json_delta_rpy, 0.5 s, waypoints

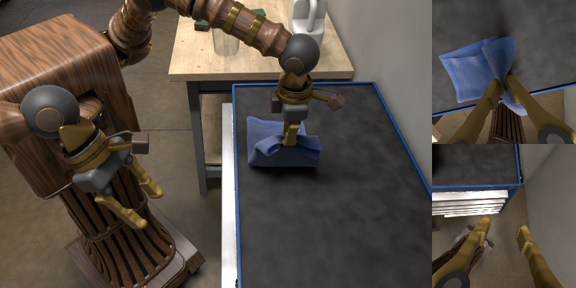R 501 -37 1147, 44 22 -87, 45 -89 1, 45. L 547 314 1086, 4 4 -100, 70 -72 0, 7. Camera 804 -142 1613, -50 45 -74, 70 72 -3

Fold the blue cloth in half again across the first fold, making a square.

{"right": {"position": {"x": 0.1, "y": 0.1, "z": -0.1}, "rotation": {"roll": 0.1, "pitch": -0.1, "yaw": 0.1}}, "left": {"position": {"x": -55.9, "y": 55.6, "z": -56.8}, "rotation": {"roll": 0.1, "pitch": 0.4, "yaw": 0.0}, "grip": 0.05}}
